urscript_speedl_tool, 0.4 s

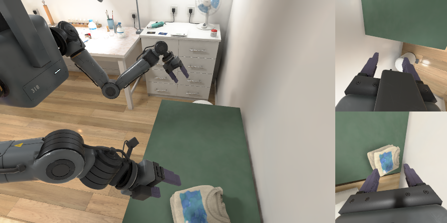R -10 489 211, 65 75 13, 74 -66 14, 68. L 75 556 879, 56 81 -18, -77 59 25, 69. Base. Camera 715, -1 69 73, 100 1 0

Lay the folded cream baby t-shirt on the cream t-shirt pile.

speedl(in_tool([0.045, -0.009, -0.087, 0.04, 0.02, -0.01]), a=5) # right
rq_move(37) # right
speedl(in_tool([0.000, 0.000, 0.000, 0.00, 0.00, 0.00]), a=5) # left
rq_move(68) # left
set_base([0.000, 0.000, 0.000])
